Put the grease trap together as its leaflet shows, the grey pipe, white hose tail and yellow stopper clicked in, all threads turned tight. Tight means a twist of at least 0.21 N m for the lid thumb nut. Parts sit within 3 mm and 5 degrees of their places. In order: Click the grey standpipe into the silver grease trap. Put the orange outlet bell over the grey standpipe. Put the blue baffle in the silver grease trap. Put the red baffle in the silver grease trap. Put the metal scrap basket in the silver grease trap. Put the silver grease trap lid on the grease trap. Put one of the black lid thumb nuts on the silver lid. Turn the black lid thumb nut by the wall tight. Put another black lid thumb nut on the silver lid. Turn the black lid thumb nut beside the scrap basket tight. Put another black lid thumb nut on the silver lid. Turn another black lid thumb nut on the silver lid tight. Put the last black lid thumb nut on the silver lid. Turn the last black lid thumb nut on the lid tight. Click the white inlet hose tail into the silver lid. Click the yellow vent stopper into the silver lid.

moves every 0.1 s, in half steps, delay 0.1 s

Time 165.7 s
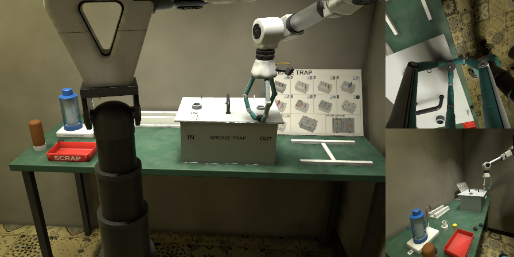C522 R557602522500600500419500441020t500484698i516506699m487511698e591492448

R499496498500514500500i443474464m547465467
R497496497500516500500m546464468
R497496497500516500500t500538482i446477468m543464470
R496496499500514500500t500534485i452482474m538466475
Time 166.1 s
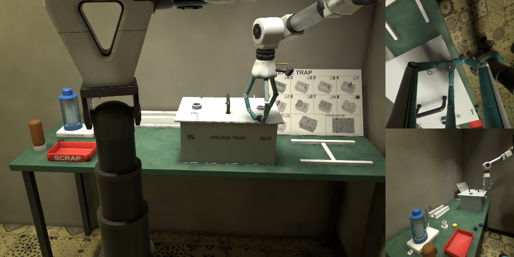C522 R557602521500600500414500450020t500485698i516504698m488513698e591492448

R496496499500514500500t500535484i450482472m539464473
R496496499500514500500t500539481i445480467m543461469
R496496499500516500500t501541480i443479465m545460467
R496496499500516500500i443480465m544459467
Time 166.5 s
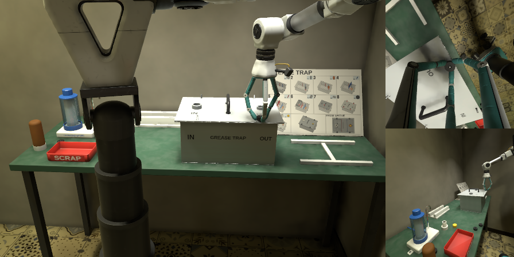C522 R557602521500600500410500456020t500485698i516503698m488513698e591492448

R496494499501514498500t501541480i442481465m543458466
R496494499501514498500
R496496499500514500500t501541480i442483465m543456466
R496496499500516500500
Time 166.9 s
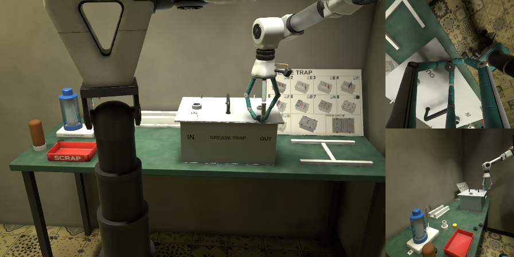C522 R557602521500600500406500465020t500485698i515503698m488513698e591492448

R496496499500516500500t501541480i441484465m542455466
R496494499500516500500
R496494499500516500500t501541480i441485465m542454466e500508494
R496496499500516500500
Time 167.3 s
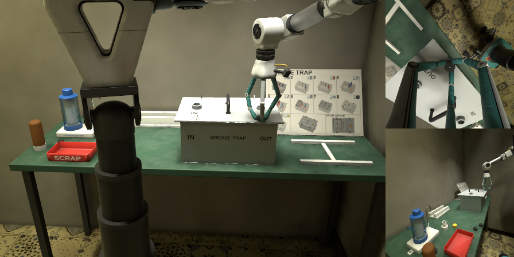C522 R557602521500600500404500473019t500485698i515503698m488513698e591492448

R496496501500516500500t501541480i441485465m542453465
R496496501500514500500
Rt501541480i440486465m541452465
hold
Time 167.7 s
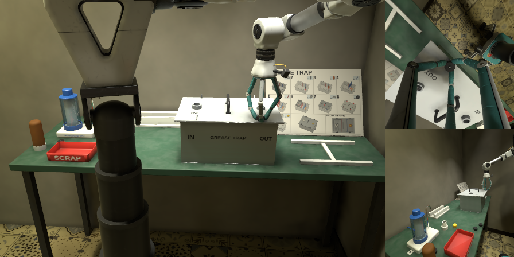C522 R557602521500600500402500480019t500484698i515503698m488512698e591493447

Rt501541480i440487466m541452465
R498496501
hold
R498496501502502499500
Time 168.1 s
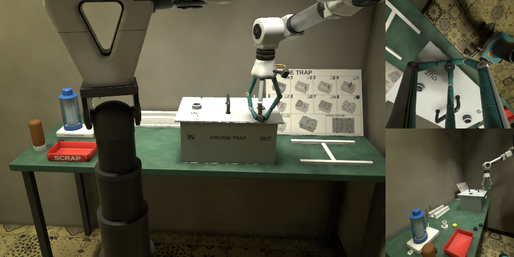C522 R557602521500600500402500482019t500484698i514505698m486511699e591493447

R497496503502506499500t501541480i441487466m543452464
R497496503501510498500
R497496503500514500500
R496496505500514500500
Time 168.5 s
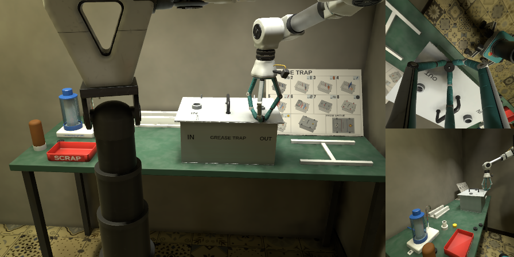C522 R557602521500600500401500484020t500484698i512507698m483509699e591493447

R498496506500514500500t501541480i445484466m546455464
R498496506500514500500
R498496506501516498500
R498496506502514499500
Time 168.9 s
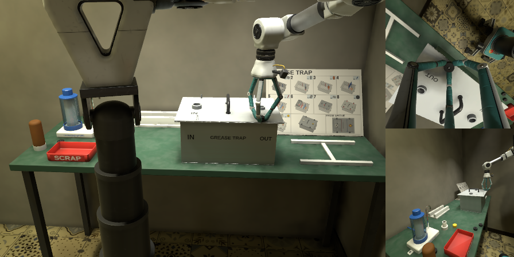C522 R557602520500600500400500491020t500484698i511507698m482508699e591493447

R498494506502512499500t501541480i445483467m547456464
hold
R498496506500504500500
hold
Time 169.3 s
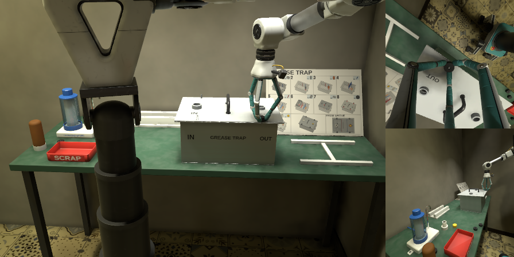C522 R557602521500600500400500497020t500484698i511507698m482509699e591493447

hold
R498496506501506498500
R498496506501510498500
R498496506501514498500i446483468m548457464
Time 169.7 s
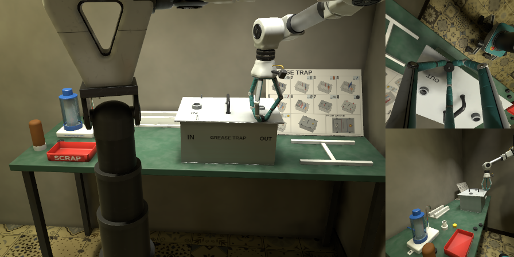C522 R557602521500600500400500497020t500484698i511507698m482509699e591493447

R498496506500516500500
R498496506502516501500
R498496506502514501500
Re501508496
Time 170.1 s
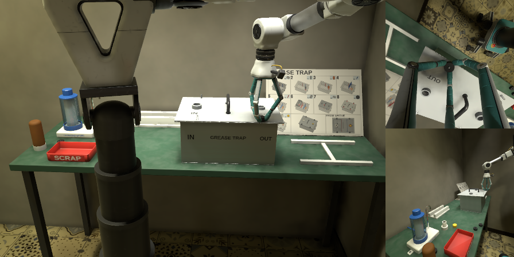C522 R557602521500600500400500504019t500484698i512506698m483510699e591493447

hold
R498496506501504498500
hold
hold
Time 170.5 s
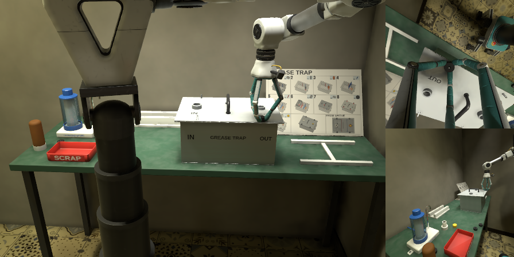C522 R557602521500600500400500507019t500484698i512506698m484510699e591494447

R498494506500504500500t500532486i459483478m541468474
Rt500511497i484496495m513487495
Rt500499500i500501500m499500500
Rt500499500i500502500m498500500
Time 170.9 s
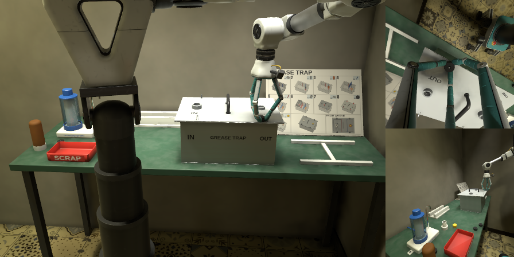C522 R557602521500600500400500508021t500483698i515505699m485512699e591494447

Rt500499499i499502499m497500500
Rt500499499i499502499m497500500
Rt500495500i503504499m495502500
R498498499t500493501i505506500m496501500
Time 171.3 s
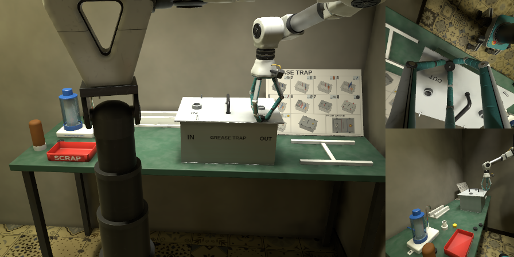C522 R557601521500600500400500509027t500481698i517507699m482512699e591494447

Ri506507500
Rt500498501i503503501
hold
hold
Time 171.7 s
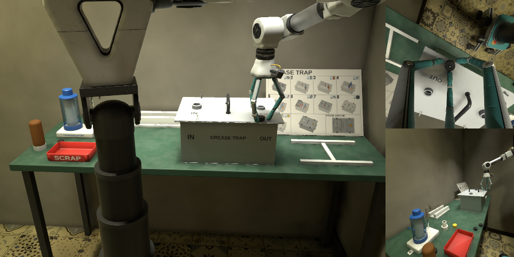C522 R557601521500600500400500509039t500474699i523514699m478513699e591494447

R499498498
hold
hold
hold
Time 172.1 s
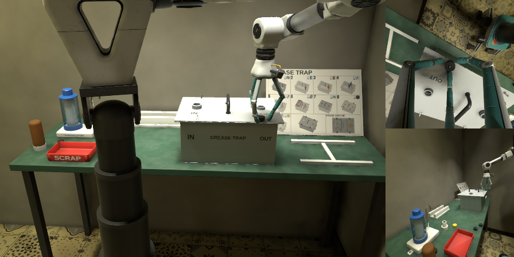C522 R557602521500600500400500509039t500474699i523513700m478513699e591494447

R498480499
R498458499
R496426499500498500500
R489410501500494500500t500498500i501501500m498501500e496498472
